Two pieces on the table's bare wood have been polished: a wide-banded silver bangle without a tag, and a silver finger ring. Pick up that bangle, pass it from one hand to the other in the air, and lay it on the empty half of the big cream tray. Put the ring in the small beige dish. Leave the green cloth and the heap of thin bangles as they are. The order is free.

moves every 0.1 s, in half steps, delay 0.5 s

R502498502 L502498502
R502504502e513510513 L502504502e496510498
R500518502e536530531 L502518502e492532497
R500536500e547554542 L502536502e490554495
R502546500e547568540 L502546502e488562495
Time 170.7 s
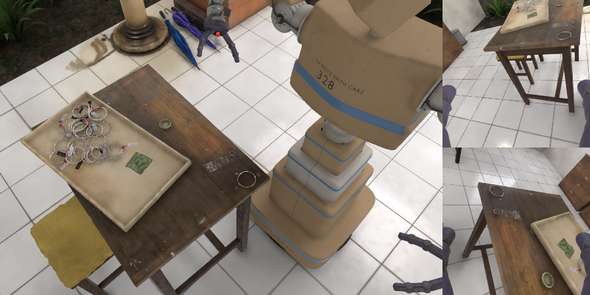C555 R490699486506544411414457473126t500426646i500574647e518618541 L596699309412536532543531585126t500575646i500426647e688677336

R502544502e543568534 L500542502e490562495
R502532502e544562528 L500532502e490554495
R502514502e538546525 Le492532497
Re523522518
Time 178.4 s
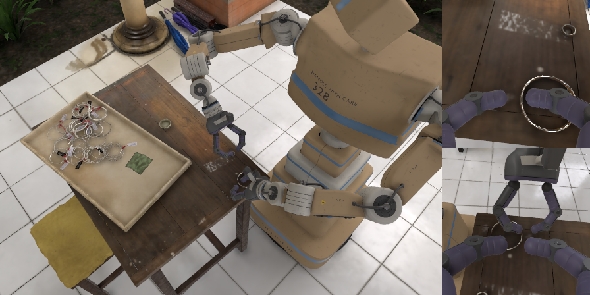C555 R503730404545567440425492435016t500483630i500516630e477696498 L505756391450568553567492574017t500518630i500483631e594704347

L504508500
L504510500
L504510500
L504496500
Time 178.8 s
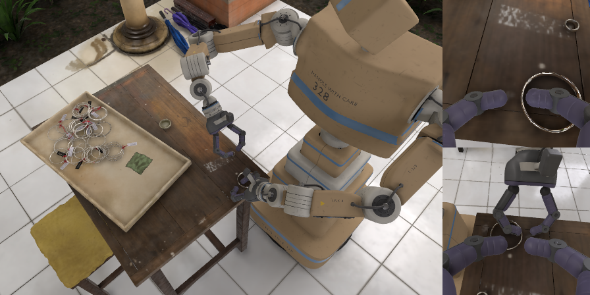C555 R503730404545567440425492435016t500483630i500516630e477696498 L505758391450568553567492574017t500518630i500483631e594705348

Li500498502
hold
hold
hold
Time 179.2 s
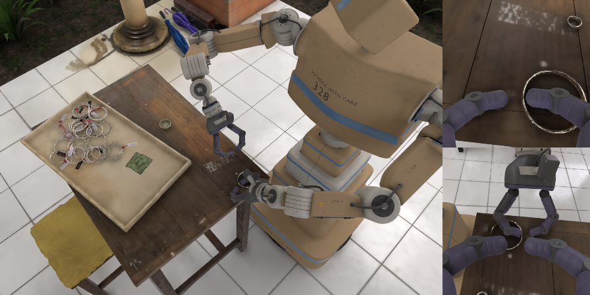C555 R503730404544567440425492435016t500483630i500516630e477696498 L505760391449568553567493574017t500518630i500484629e594706348

hold
L504500500
L504504500t500495500i500505500
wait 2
Lt500497500i500505500
Lt500497500
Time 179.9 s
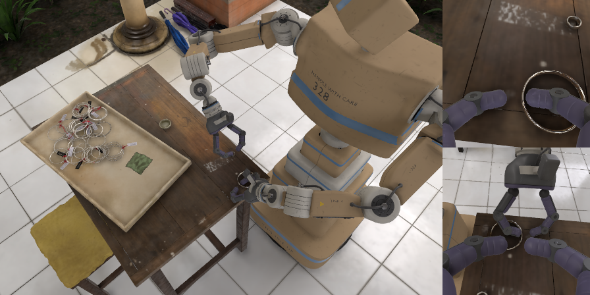C555 R503730404545567440425492435016t500483630i500516630e477696498 L505759391450568553567492574018t500518630i500483631e594706348

Li500504500
L506502502t500497500i500504501
Lt500496500i500504501
Li500504501
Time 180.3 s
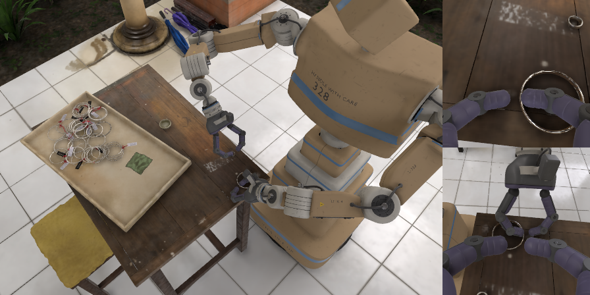C555 R503730404545567440425492435016t500483630i500516630e477696498 L505759391449568553567493574009t500513630i500487630e594706348

Lt500496500i500504501
Lt500498498i500504498
Lt500491493i500515490
Lt500485487i500524480
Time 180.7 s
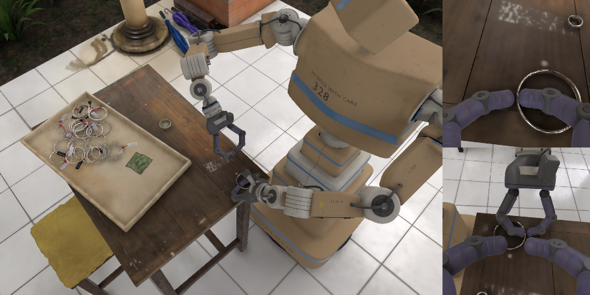C555 R503730404545567440425492435016t500483630i500516630e477696498 L505760391449568553567493574002t500510630i500491630e594706348

Lt500483486i500526478
Li500527478
hold
L506498502t500483486
L504480500
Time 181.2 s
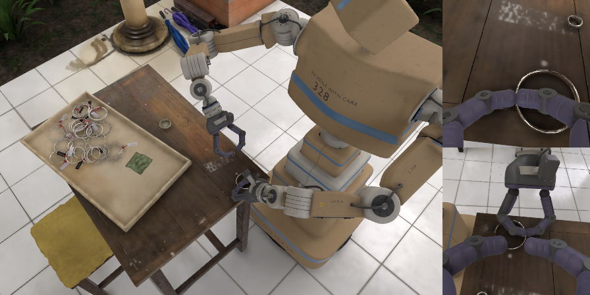C555 R503730404545567440425492435016t500483630i500516630e477696498 L505760391449568553567493574000t500507629i500493630e594706348

L498456500
L488436495t500484487i500525479
L483430493502502500500t500487490i500521484
L477438490t500490493i500516489
L475446490500502500500t500492494i500514491
L479458492
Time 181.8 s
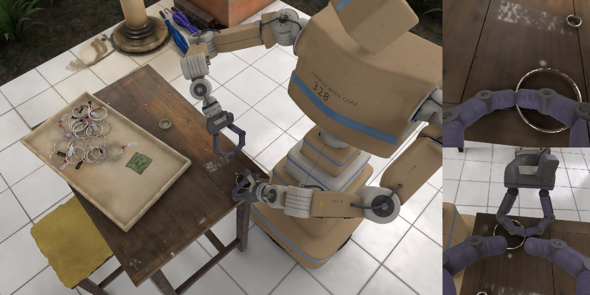C555 R503731404545567440425492435016t500483630i500516630e477696498 L505759391450568553567492574000t500507630i500493630e594706348

L485468493500502500500
L494484496
hold
hold
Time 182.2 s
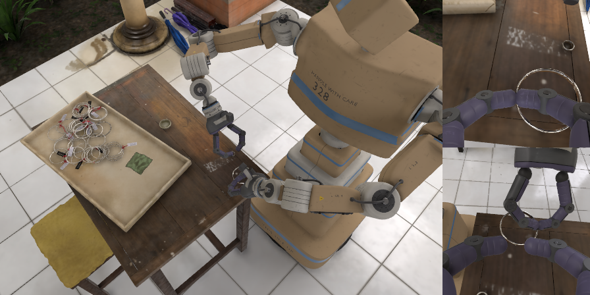C555 R503730404545567440425492435016t500483630i500516630e477696498 L500745389450568554568492573000t500507630i500493630e589695349

hold
hold
hold
L504498502
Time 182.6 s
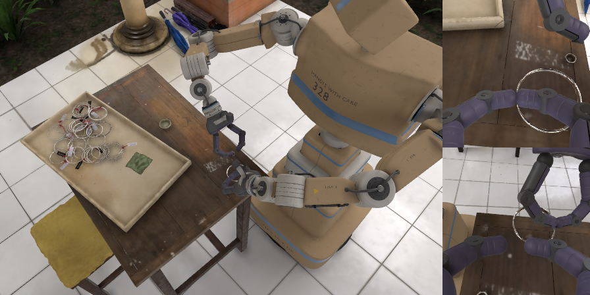C555 R503730404545567440425492435016t500483630i500516630e477696498 L497741388451568554568492572000t500507630i500493630e586691351

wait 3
R513508491504512500500
R522520482506522500500
R528528476508530501500
R526528476508532501500
R522528478508528501500
R516526481506520500500
